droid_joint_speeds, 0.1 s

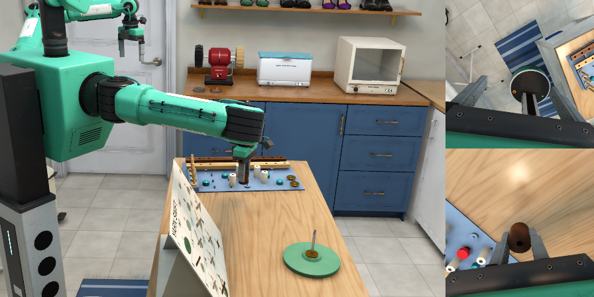R joints 89 82 -106 116 -98 74 -67, 442 -443 122, 1 0 -100, -98 -21 -1, 33. L joints 121 43 -103 96 -67 97 -129, 568 251 431, 0 0 -100, 0 -100 0, 110. Torso joints 729. Base. Camera -814 -1265 818, 75 55 -37, 60 -80 4

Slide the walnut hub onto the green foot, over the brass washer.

[-0.04, 0.46, 0.09, -0.14, 0.08, 0.03, -0.62, 1.00, 0.00, 0.00, 0.00, -0.01, 0.00, 0.00, -0.01, 0.00, 0.000, 0.000, 0.000, 0.00]
